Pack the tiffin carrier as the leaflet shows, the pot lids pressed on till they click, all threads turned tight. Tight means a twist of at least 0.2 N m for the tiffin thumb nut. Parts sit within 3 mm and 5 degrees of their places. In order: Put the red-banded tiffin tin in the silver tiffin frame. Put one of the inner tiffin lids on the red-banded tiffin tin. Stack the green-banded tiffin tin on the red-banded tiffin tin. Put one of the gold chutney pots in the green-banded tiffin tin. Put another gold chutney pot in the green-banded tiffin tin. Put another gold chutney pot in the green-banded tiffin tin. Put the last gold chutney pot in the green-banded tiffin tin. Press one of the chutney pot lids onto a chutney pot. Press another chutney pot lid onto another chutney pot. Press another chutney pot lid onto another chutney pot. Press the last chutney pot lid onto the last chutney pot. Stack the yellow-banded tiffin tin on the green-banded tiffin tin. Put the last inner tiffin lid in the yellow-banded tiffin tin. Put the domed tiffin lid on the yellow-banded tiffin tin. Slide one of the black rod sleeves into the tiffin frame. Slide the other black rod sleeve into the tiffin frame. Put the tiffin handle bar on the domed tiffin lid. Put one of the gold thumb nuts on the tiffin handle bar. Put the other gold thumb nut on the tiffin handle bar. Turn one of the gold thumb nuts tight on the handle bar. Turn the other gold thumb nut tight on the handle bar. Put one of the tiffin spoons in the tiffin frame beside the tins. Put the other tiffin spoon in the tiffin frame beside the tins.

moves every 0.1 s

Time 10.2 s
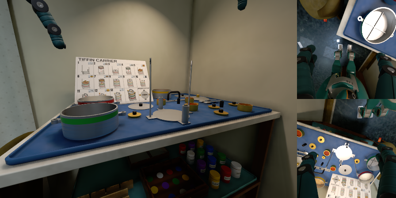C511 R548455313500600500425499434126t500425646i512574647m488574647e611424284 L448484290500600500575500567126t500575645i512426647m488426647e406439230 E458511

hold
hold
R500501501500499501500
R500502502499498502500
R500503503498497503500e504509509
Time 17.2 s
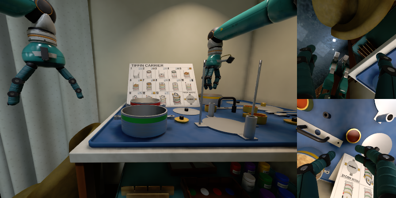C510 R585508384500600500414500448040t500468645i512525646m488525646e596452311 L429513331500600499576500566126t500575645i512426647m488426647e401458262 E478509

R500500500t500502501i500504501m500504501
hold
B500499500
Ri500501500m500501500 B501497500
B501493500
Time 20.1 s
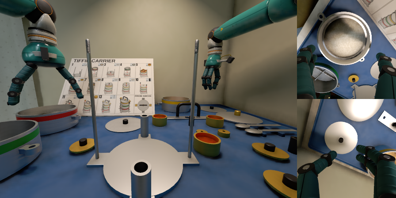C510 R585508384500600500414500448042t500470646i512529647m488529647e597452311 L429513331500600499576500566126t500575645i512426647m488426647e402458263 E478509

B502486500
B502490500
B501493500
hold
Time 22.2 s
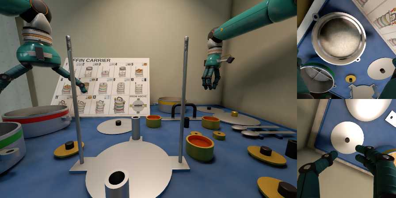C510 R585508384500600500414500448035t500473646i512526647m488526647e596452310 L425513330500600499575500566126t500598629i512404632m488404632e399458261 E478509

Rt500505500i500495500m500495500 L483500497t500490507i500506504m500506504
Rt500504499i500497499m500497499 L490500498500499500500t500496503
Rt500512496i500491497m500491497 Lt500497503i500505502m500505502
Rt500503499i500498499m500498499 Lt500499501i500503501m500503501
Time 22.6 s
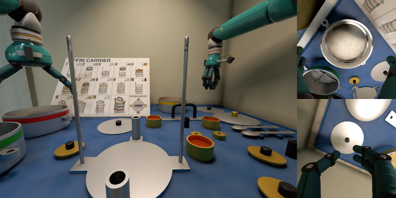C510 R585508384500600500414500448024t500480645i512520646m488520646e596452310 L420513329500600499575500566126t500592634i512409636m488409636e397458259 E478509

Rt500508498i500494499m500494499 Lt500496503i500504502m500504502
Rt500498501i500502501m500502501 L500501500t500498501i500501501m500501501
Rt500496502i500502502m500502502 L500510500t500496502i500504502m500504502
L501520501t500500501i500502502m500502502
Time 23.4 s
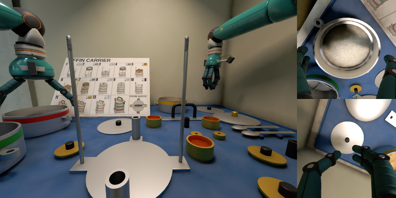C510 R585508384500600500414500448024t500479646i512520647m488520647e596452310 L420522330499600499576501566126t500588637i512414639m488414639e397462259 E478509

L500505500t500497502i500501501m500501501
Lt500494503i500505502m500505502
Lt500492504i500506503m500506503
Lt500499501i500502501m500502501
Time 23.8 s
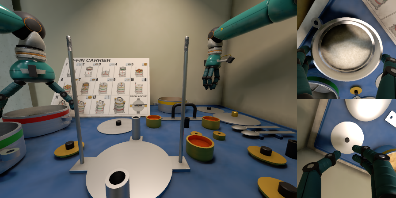C510 R585508384500600501414500448024t500479646i512520647m488520647e596452310 L420524330499600499576501566126t500581641i512418641m488418641e397463259 E478509

Lt500493503i500506503m500506503
Lt500505497i500503502m500503502
Lt500505498i500508504m500508504
Lt500503499i500496499m500497499
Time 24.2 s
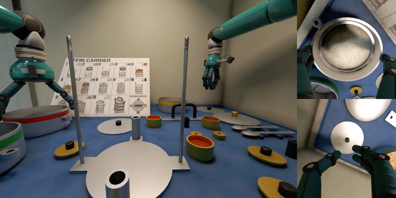C510 R585508384500600501414500448024t500479646i512520647m488520647e596452310 L420524330499600499575501566126t500582641i512423644m488423644e397463259 E478509

Lt500489505i500504502m500504502
Lt500476509i500513504m500513504
Lt500467509i500524507m500524507
Li500523507m500524507
Lt500466508i500528508m500528508
hold
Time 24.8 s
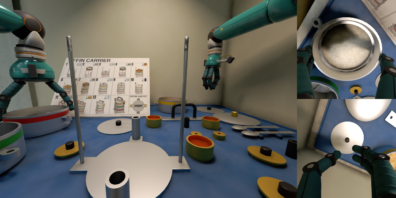C510 R586508384500600501414500448024t500479646i512520647m488520647e596452310 L420523330500600500576501565126t500577644i512424645m488424645e396463259 E478509

hold
Lt500466508
L500499500
L500487500500499500500
L503472499
L512458497
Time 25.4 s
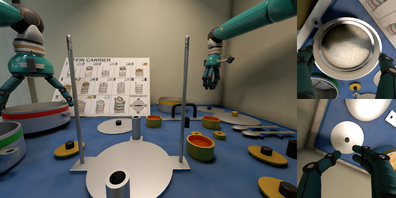C510 R585508384500600500415500448024t500479646i512520647m488520647e596452310 L421518329500600500575500566126t500578644i512425645m488425645e397460259 E478509

L523454493500499500500
L532455490
L536459489499499500500
L539462488499499500500
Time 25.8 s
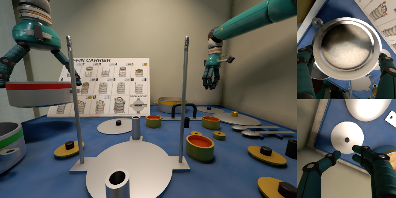C510 R586508384500600500414500448024t500479646i512520647m488520647e596452310 L431502326500600500574500567126t500578644i512425645m488425645e400451260 E478509

L540462487500499500500
L540463486500499500500e515478503
L541464486e520476504
L541465486500499500500
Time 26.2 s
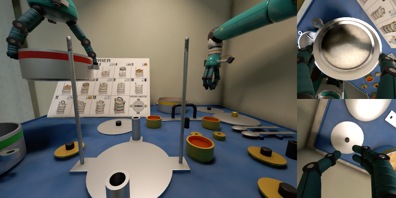C510 R586508384500600501414500448024t500479646i512520647m488520647e596452310 L450484320500600500573500568126t500578644i512425645m488425645e407442261 E478509

L542467486
L543467485500499500500
L544470483e527473500
L545475479500499499500e526473498
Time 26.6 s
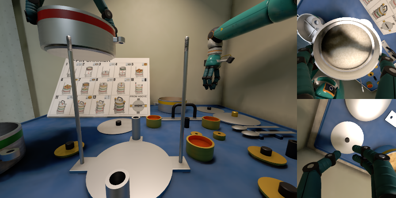C510 R586508384500600500414500448024t500479646i512520647m488520647e596452310 L466472314499600500572501569126t500578644i512425645m488425645e418432263 E478509

L545479475e523479498
L543488470499499500500e519486499
L541494466e516488498
L535507467500499500500e511494500
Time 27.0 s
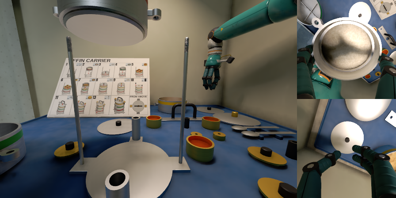C510 R585508384500600500414500448024t500479646i512520647m488520647e596452310 L487465300499600500571501570126t500578644i512425645m488425645e427425262 E478509

L527517473e506499501
L517523482e502503503
L508525491499499499500e498508505
L502516497e497506503
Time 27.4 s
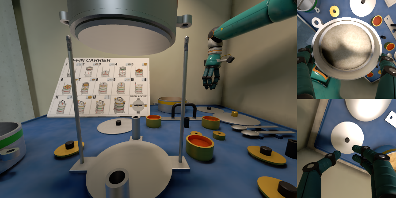C510 R586507384500600501414500448024t500479646i512520647m488520647e596452310 L496474292499600500570500571126t500578644i512425645m488425645e428426263 E478509

hold
hold
hold
hold
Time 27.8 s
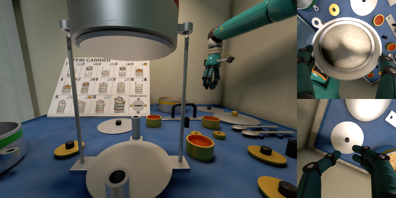C510 R585507384500600500414500448024t500479646i512520647m488520647e596452310 L495476292500600500570500571126t500578644i512425645m488425645e427426263 E478509

hold
L500499500
L500500498500501500500
L501501497
L500502498
L500503500t500467508
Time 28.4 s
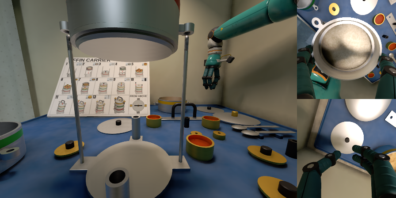C510 R585507384500600500414500448024t500479646i512520647m488520647e596452310 L496476291500600500571500571126t500578644i512425645m488425645e427427263 E478509

L500503500
L500503500
L500503500
hold
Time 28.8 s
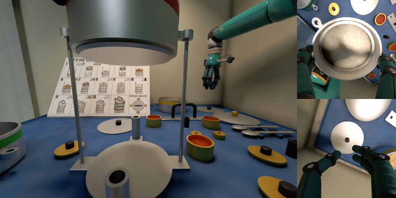C510 R585507384500600500414500448024t500479646i512520647m488520647e596452310 L495479291500600500571501571126t500578644i512425646m488425646e427427264 E478509

L500500500
hold
hold
hold
L501511500
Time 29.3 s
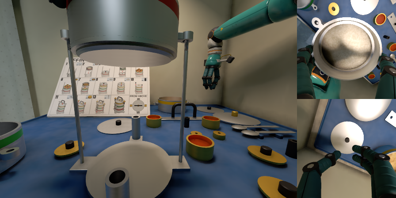C510 R585507384500600500414500448024t500479646i512520647m488520647e596452310 L496479291500600500571500571126t500578644i512425646m488425646e427428264 E478509

L501525500
L500537499
L500542500500500499500
L500544500
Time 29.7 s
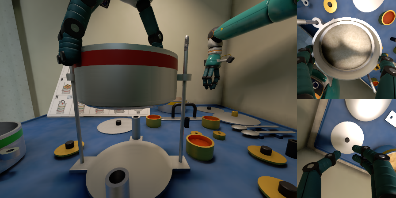C510 R585507384500600500414500448024t500479646i512520647m488520647e596452310 L496496291500600500571500571126t500578644i512425646m488425646e425434267 E478509

L500545500
L501544499e501517508
L501541499e501516508
L500532500
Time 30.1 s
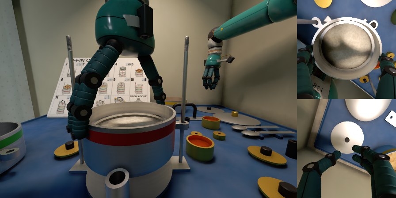C510 R585508384500600500414500448024t500479646i512520647m488520647e596452310 L496515291500600499571500571126t500578644i512425646m488425646e425443271 E478509

L500524500
L501513500501500500500
L500508499
L500503500
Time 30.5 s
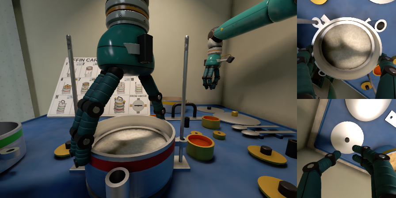C510 R585507384500600501414500448024t500479646i512520647m488520647e596452310 L496521291500600500571500571126t500578644i512425646m488425646e425447272 E478509

hold
hold
R500515500 L500499500t500475507i500521506m500520506
R500531500 Lt500492503i500507502m500507502
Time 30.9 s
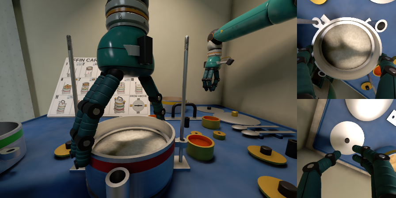C510 R586512384500600500414500448024t500479646i512520647m488520647e596452311 L496521291500600500571500571126t500578644i512425645m488425646e425447273 E478509

R500538500 Lt500501500i500499500m500499500
R500538500 L500498500t500502499i500498499m500498499
R500535499500501500500 Lt500503499i500497498m500497499
R500531499 L500496500t500503497i500496497m500496498
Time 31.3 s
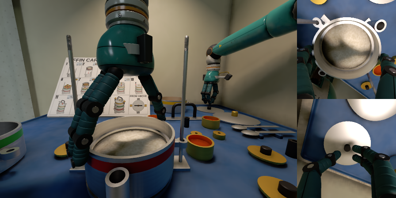C510 R586527384500600500414500449024t500479646i512520647m488520647e598459311 L496521291500600500571500571126t500581643i512422644m488422644e425447272 E478509

R500524500500500500500 L500484500t500510493i500488492m500489493
R500516500t500504500i500495500m500495500 L498471499t500508494i500490494
R500507500t500505500i500494500m500494500 L490466498i500494496m500493495
Rt500505500i500494500m500494500 L480468496t500499500i500500501m500499499
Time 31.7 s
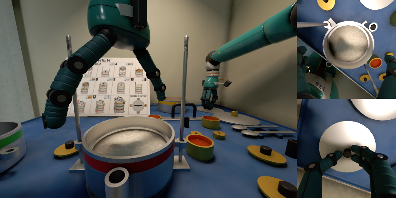C510 R586533384500600500414500449016t500483646i512516647m488516647e598462312 L493509291500600500571499571126t500589637i512412638m488412638e423442270 E478509

Rt500505500i500494500m500494500 L466473496t500502499i500498499m500498498
Rt500505500i500494500m500494500 L454479497
Rt500501500i500494500m500494500 L448489501i500498498e459499474
Rt500501499i500498499m500498499 L447497504e461502473
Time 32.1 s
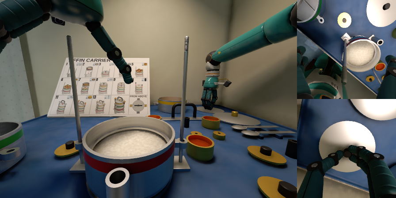C510 R586533384500600500414500449010t500485646i512512648m488512648e598462312 L476502290501600500571499571126t500591636i512411637m488411637e408439260 E478509

Rt500508496i500495497m500495497 L447505503e464506473
Rt500515494i500491496m500491496 L447511499499499501500
Rt500518492i500488495m500488495 L448514496
Rm500488495 L448515494
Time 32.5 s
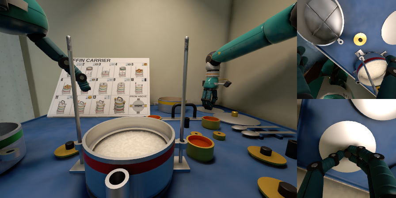C510 R586533384500600500414500449007t500487645i512511646m488511647e598462312 L451506290500600499570500571126t500591636i512411637m488411637e392443248 E478509

Ri500488495 L449515492
Rm500487495 L450514492
L458512494e482506471
L468509496e488503478
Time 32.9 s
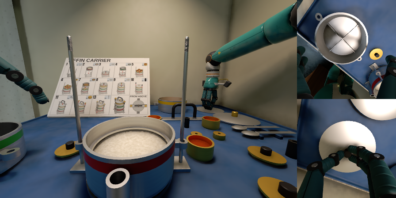C510 R586533384500600500414500449007t500487645i512511646m488511647e598462312 L431512287500600499570500571126t500591636i512411637m488411637e381448234 E478509

L483504498
L494501500
hold
hold
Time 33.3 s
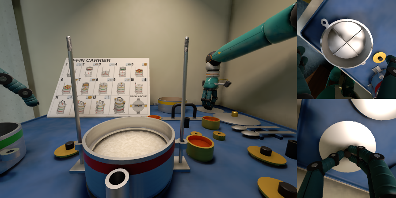C510 R586533384500600500414500449007t500487645i512511646m488511647e598462312 L428513287500600499570500571126t500591636i512411637m488411637e379448231 E478509

R499486500500498500500
R496472499500494500500
R485464494500489500500
R474465489500484500500
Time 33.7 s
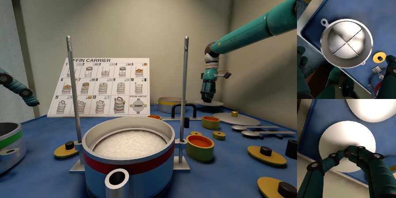C510 R583524383500600500419500442007t500487645i512511646m488511647e598458311 L428513287500600499570500571126t500591636i512411637m488411637e379448231 E478509

R464468484500482500500
R459473480500483500500
R456478477499483500500e497485497
R456482474499483500500e496486498
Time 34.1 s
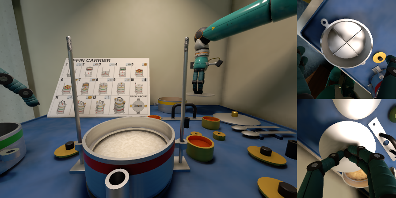C510 R563511374500600500439500420007t500487645i512511646m488511647e598451309 L428513287500600499570500571126t500591636i512411637m488411637e379448231 E478509

R457486470500483500500
R459489467500482500500
R461491464499482500500
R462492462499482501500
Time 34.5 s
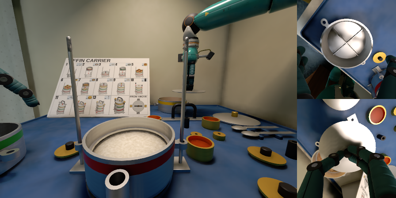C510 R545507360500600500463500407007t500487645i512511646m488511647e598447308 L428513287500600499570500571126t500591636i512411637m488411637e379448231 E478509

R464493460499482501500
R464493460500482500500e494492500
R463493461500482500500e489490502
R462493462499482500500
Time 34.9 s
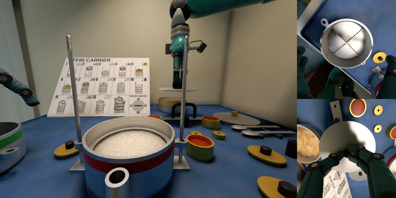C510 R529503343500600500489500401007t500487645i512511646m488511647e595444308 L428512287500600499570500571126t500591636i512411637m488411637e379449231 E478509

R462491463499482500500
R462493462499482500500
R463493461500482501500
R464494459500482501500
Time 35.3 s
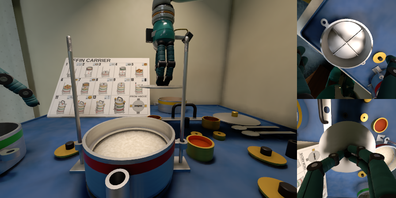C510 R514501329500600500512500401007t500487645i512511646m488511647e586441311 L428513287500600499570500571126t500591636i512411637m488411637e379448231 E478509

R468497457499482500500e475490504
R473501454499482500500
R478505452500482500500
R482510451500483500500
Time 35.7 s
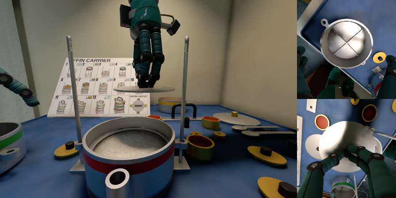C510 R501502307500600500542500409007t500487645i512511646m488511647e576438313 L428513287500600499570500571126t500591636i512411637m488411637e379448231 E478509

R486516455499483501500
R490522461499482501500
R494526473499485500500
R497526486499489500500
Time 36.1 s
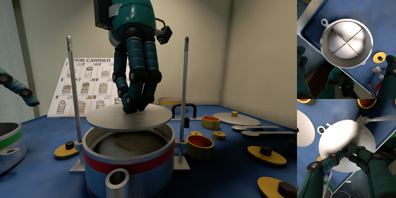C510 R496510293500600500560500420007t500487645i512511646m488511647e567440315 L428513287500600499570500571126t500591636i512411637m488411637e379448231 E478509

R499516495
R501505499500498500500
hold
hold
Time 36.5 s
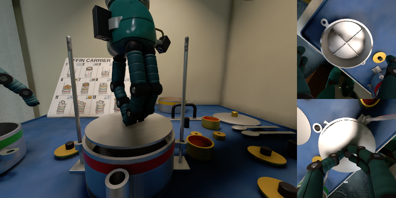C510 R496514292500600499564499423007t500487645i512511646m488511647e566443316 L428513287500600499570500571126t500591636i512411637m488411637e379448231 E478509

R500503502
R499507503499500499500
R499511502
R500513500e497505502
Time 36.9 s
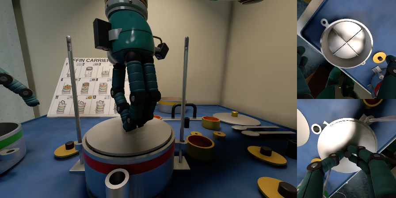C510 R496517293501600498564498423007t500487645i512511646m488511647e565444317 L428513287500600499570500571126t500591636i512411637m488411637e379448231 E478509

R501513500e499503501
R500512500
R500510500
R500506500 L500499500
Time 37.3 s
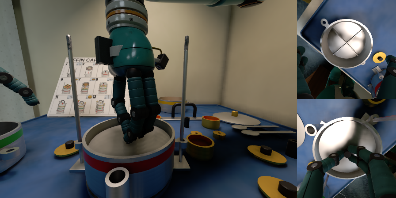C510 R496522293501600498564498423007t500487645i512511646m488511647e564446318 L428512287500600499570500571126t500591636i512411637m488411637e379448231 E478509

R500504500
hold
hold
Rt500511495i500491496m500490496 L500511500
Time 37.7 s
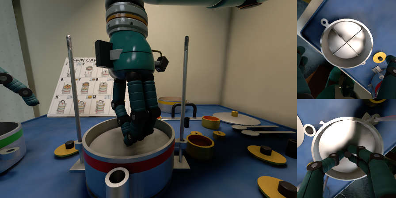C510 R496523293501600498564498423007t500487645i512511646m488511647e564446318 L428512287500600499570500571126t500591636i512411637m488411637e379448231 E478509

R500499500t500504499i500497499m500497499 L500521501t500495503i500504503m500503502
Rt500499500i500501500m500501500 L500523501i500505503m500504503
R500498500t500498500i500502500m500502500 L500518500m500504503
R500498500t500497500i500503500m500503500 L500513499t500497502i500501501m500501500
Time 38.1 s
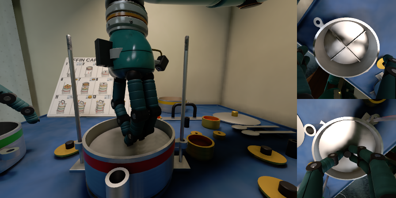C510 R496522293501600498564498423011t500485646i512513647m488513647e564446318 L428522287500600499570500571126t500586638i512415639m488414639e379452233 E478509

R500495500500501500500t500496500i500504500m500504500 L500510499t500492504i500504502m500504502
R501485501500502500500t500494500i500507500m500507500 L500505500t500493504i500506504m500506504
R501475505499505500500t500497500i500504500m500504500 Lt500489506i500511507m500509506
R504471517498510500500i500503500m500503500 Li500510506m500509506
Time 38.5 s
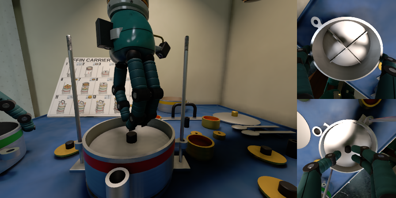C510 R496516294501600498561498421021t500480646i512518647m488518647e566443317 L428524287500600499570500571126t500580642i512420643m488419642e379453233 E478509

R507473530498514499500 L500500500t500503499i500511504m500510505
R510482542498518499500 Lt500502499i500502501m500499500
R511492549498519499500 Lt500490504i500509503m500506502
R513502553497519499500e515505499 Lt500474508i500515505m500513504
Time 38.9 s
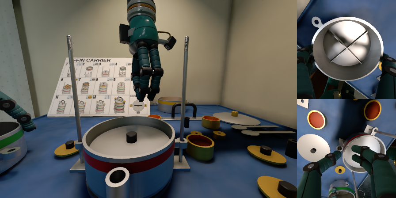C510 R501508313501600494537494407022t500480646i512519647m488519647e574443315 L428523287500600499570500571126t500580643i512424645m488424645e379453233 E478509

R513507553498519499500 Lt500468508i500522506m500522506
R512511552498519499500 Lm500522506
R511512551498519498500 Lt500469508i500526508m500525507
R510511543499516498500 Li500525507
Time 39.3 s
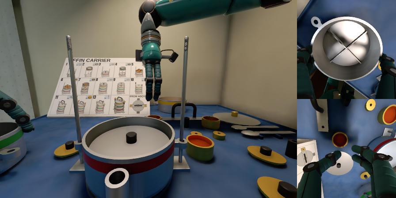C510 R507513335500599489510489401022t500480646i512519647m488519647e577447316 L428523287500600500570500571126t500578644i512424645m488425645e379453233 E478509

R508509533500512499500 Lt500470508i500524507m500523507
R504505518500506500500 Lt500468508
R501502506500502500500
R499500500
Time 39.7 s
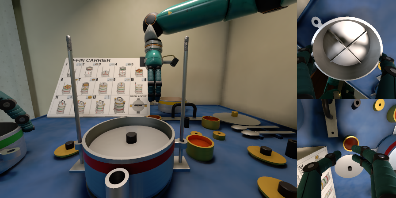C510 R509515341500599489501489401022t500480646i512519647m488519647e576449317 L428523287500600500570500571126t500578644i512424645m488425646e379453233 E478509

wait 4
R499500500
hold
hold
hold
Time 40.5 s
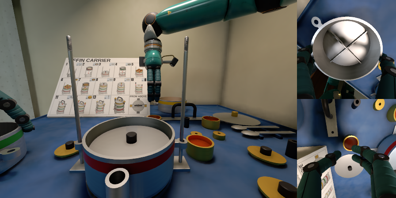C510 R509515341500599489501489401022t500480646i512519647m488519647e576449317 L428523287500600500570500571126t500578644i512424645m488425646e379453233 E478509

L500488500
L501473500e503487497
L506458500e504479496
L512451499
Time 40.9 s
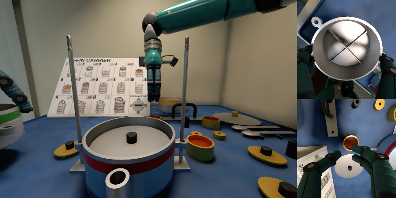C510 R509515341500599489501489401022t500480646i512519647m488519647e576449317 L430511287500600500570500571126t500578644i512424645m488425646e380449232 E478509

L518449499
L521452500500500500500
L524453500
L525453499e517477511
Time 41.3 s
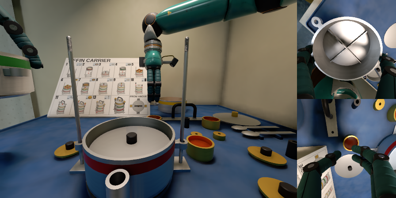C510 R509515341500599489501489401022t500480646i512519647m488519647e576449317 L439490286500600500570500571126t500578644i512424645m488425646e384440235 E478509

L527454500t500467508i500523507m500524506e519476512
L529456501e522477514
L533460501e525478516
L537465502e528479518
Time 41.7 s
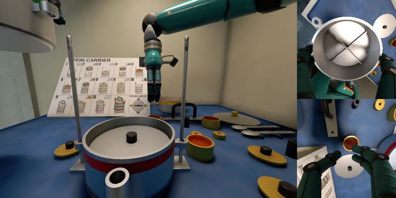C510 R509515341500599489501489401022t500480646i512519647m488519647e576449317 L452472287500600500570500571126t500578644i512424645m488425645e394430240 E478509

L542470504
L547477505
L550486506
L552492506
